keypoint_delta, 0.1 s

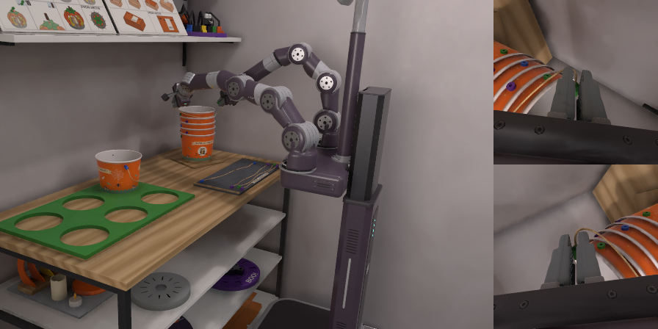R -101 345 2146, -45 54 71, 19 84 -51, 10. L -300 343 2034, -36 53 77, -33 -84 43, 10. Base. Camera 628, 2 29 96, 100 -6 0

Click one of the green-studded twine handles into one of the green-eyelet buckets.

R499507501500503498495487509 L501507503502505497495488506 B500500500
